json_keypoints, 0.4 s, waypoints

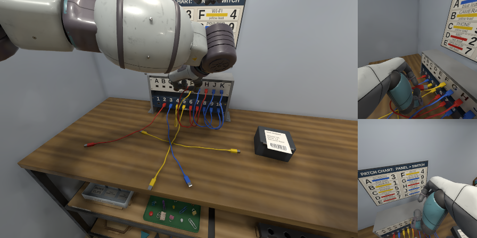R 838 -131 501, 41 34 -84, 64 -77 0, 14, tips 24 34 133, 26 83 136, 9 54 93. L 811 -86 225, 48 -22 -85, -43 -90 -1, 2, tips 25 -41 133, 27 -71 136, 9 -56 79. Base. Head -5 34. Camera 264 -8 456, 83 -7 -56, -9 -100 0
{"right": {"points": [788.3, -172.6, 602.1, 827.4, -118.5, 501.0, 848.9, -144.3, 501.0], "thumb": [24.0, 34.5, 133.1], "index": [25.6, 82.5, 135.6], "middle": [8.5, 54.5, 92.9]}, "left": {"points": [753.5, -59.4, 326.4, 806.8, -96.3, 224.7, 816.2, -76.5, 224.9], "thumb": [24.8, -41.0, 132.9], "index": [27.0, -70.5, 135.7], "middle": [8.9, -56.1, 79.0]}, "base": [0.0, 0.0, 0.000], "head": [-0.086, 0.592]}

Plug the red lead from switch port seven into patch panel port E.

{"right": {"points": [788.6, -172.6, 602.1, 827.9, -118.6, 501.0, 849.1, -144.2, 501.1], "thumb": [23.9, 35.1, 133.1], "index": [25.2, 81.7, 135.4], "middle": [8.3, 54.5, 93.3]}, "left": {"points": [810.7, -54.7, 287.9, 870.1, -78.7, 186.0, 875.1, -59.3, 186.3], "thumb": [25.6, -50.3, 128.8], "index": [29.0, -61.0, 130.5], "middle": [8.9, -55.5, 79.0]}, "head": [-0.085, 0.592]}
